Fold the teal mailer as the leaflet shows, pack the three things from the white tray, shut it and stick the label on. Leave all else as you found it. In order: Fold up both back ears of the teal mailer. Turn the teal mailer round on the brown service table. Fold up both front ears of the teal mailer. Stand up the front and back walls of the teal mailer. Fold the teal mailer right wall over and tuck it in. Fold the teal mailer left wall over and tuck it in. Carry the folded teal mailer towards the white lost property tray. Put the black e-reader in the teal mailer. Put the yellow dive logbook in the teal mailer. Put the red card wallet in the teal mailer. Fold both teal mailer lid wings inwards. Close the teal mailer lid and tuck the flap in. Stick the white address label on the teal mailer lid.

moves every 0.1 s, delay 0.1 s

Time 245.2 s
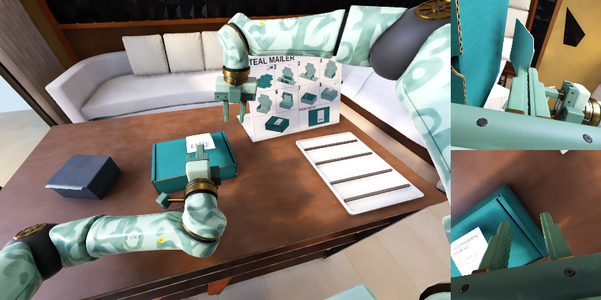C546 R508579359501600500600499493036e567516318 L482582333486507599500400507000e419584269 E484546

hold
R480503494500494500500 L498507499
R459505488500489500500 L496514498
R448506485500487500500 L495516497
R450507485501487500500 L498514497
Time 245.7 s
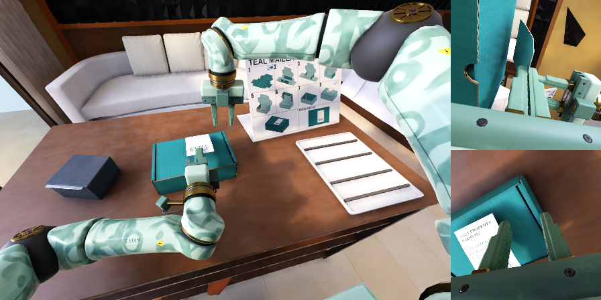C546 R494581355501600500600499506036e556518319 L481587332486507599500400507000e418585267 E484546

R458512487501489500500 L500512497
R467517490500491500500 L500510497
R480523494500495501500 L500506497
R493525498
R500517500
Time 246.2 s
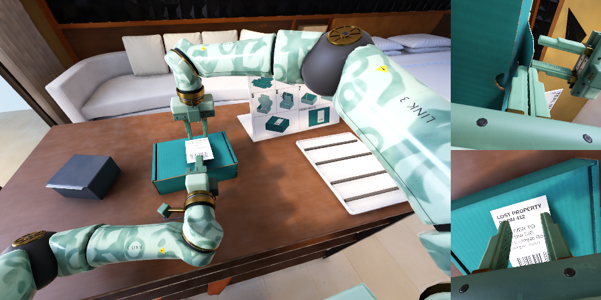C546 R479591350501600500598499519036e543524319 L481591331486507599500400507000e417587266 E484546

L501499500
hold
hold
hold
R500502500
R500504499
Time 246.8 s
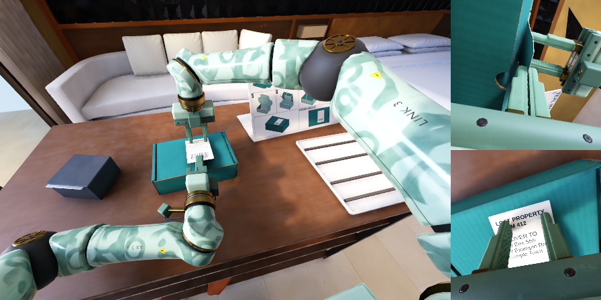C546 R479593351501600500598499519036e543525319 L481591331486507599500400507000e417587266 E484546

R500505499
R501505499
R501505500
R500499499
hold
